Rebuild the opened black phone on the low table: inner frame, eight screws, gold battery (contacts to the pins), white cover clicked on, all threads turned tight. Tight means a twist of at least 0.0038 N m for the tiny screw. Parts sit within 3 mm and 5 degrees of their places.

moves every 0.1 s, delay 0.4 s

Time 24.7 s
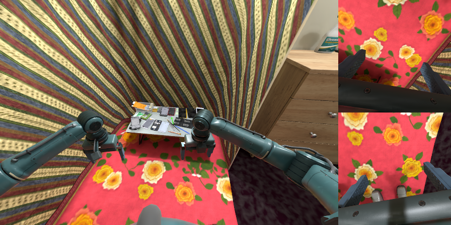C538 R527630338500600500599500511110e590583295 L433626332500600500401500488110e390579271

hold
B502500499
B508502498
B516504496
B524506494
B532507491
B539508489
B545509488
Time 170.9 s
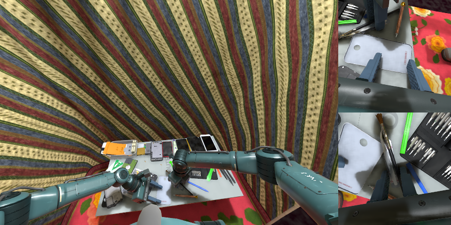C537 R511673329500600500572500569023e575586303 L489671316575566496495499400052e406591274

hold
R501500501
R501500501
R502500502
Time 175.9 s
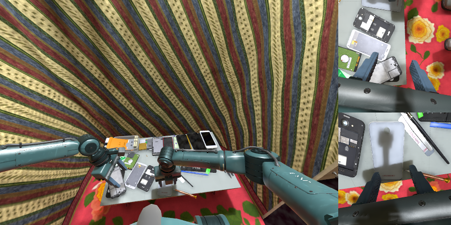C538 R499665324501600500598499522056e567588301 L449642321534594495484500401064e383556277

R518500493500472500500
R518500493499472500490
R517501493499472500500
R516500494500474500500
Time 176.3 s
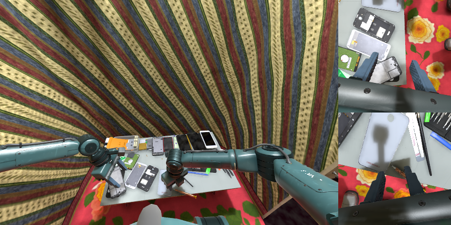C538 R506665321500600500579500561039e575584301 L449642321534594495484500401064e383556277

R510500496500484500500
hold
R500500499500499500500
R500500500
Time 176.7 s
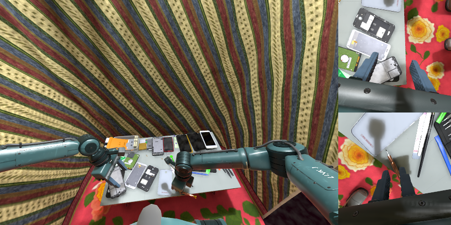C538 R514665319500600500545500589020e582581303 L449642321534594495486500401064e383556276

R500502500
R501511500
R501519499
R501518499
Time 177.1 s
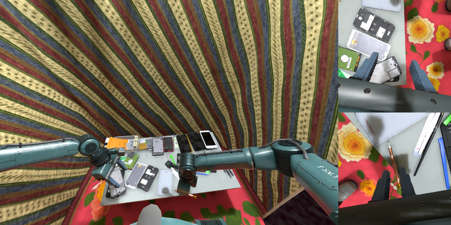C538 R516665318500600500531500595020e584579303 L449642321534594495486500401064e383556276

R501511500500500500500
R500508500
R500506501
R500504500
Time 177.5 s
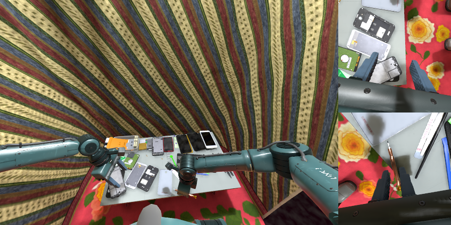C538 R517670318500600500531500595020e583582302 L449642321534594495486500401064e383556276

R500501500
hold
hold
hold
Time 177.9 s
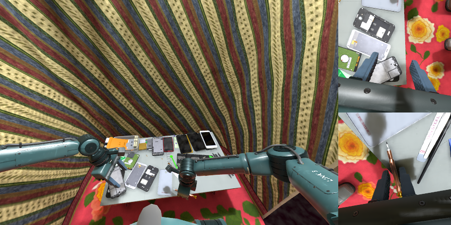C538 R517674318500600500531500595020e582583301 L449642321534594495486500401064e383556276

R500500500500500500497
R500500500500500500496
hold
R500500500500500500497
hold
R500500500500500500497
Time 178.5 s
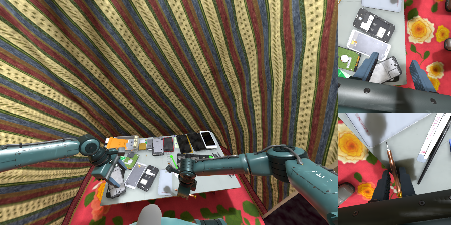C538 R517674318500600500531500595018e582584301 L449642321534594495486500401064e383556276

hold
R500500500500500500497
hold
hold
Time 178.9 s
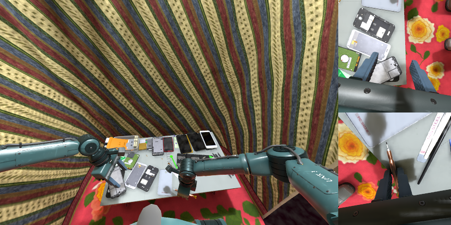C538 R517674318500600500531500595013e582584301 L449642321534594495486500401064e383556276

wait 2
R500498500
R500497500
R500496501500499500500
R501497502500497500500
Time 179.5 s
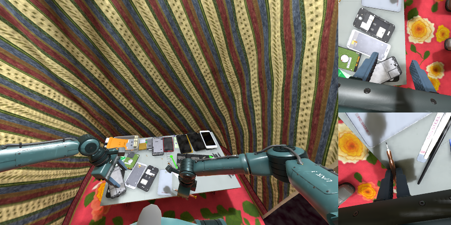C538 R517674318500600500531500595008e582584301 L449642321534594495486500401064e383556276

R501498504500494500500
R502500505499491499500e497494505
R502500505499490499500
R502500505500490499500
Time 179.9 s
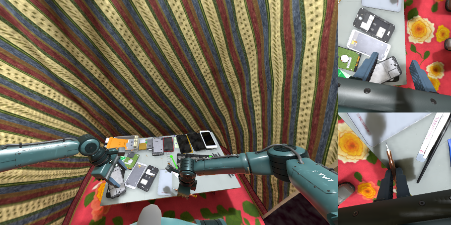C538 R517673318500600500530500595008e582583302 L449642321534594495486500401064e383556276

R501500506500491499500
R501501505500492499500
R501502503500494500500
R501502501500497500500
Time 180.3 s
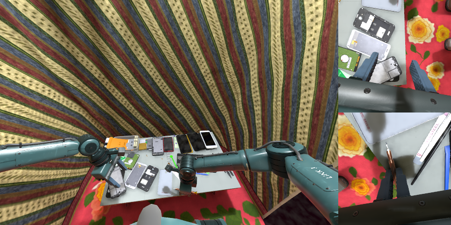C538 R518673320501600499517500598008e581581303 L449642321534594495486500401064e383556276

R501502500
R500503500
hold
hold
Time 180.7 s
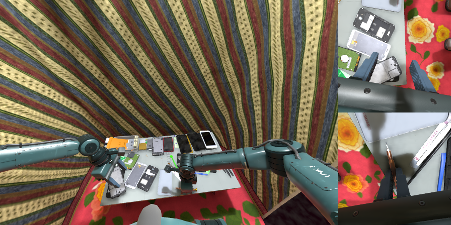C538 R518673322502600500507500600008e580581304 L449642321534594495486500401064e383556276

R500500500500500500509
hold
hold
hold
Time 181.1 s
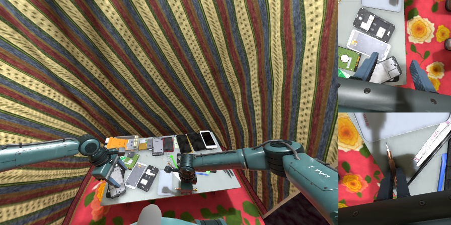C538 R519674321502600500508500600008e580581302 L449642321534594495484500401064e383556277

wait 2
R500495500
R500490500500500500507
R500486500
R500485500500501500513
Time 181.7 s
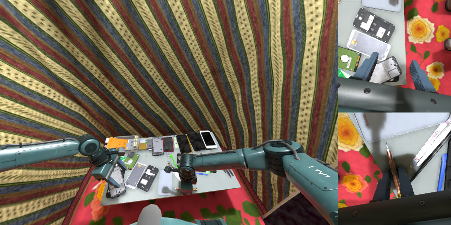C538 R518674322502600500507500600017e580581304 L449642321534594495486500401064e383556276

R497486502500505500500
R493489504500512500507
R489493506500520500500
R485498509500528500507
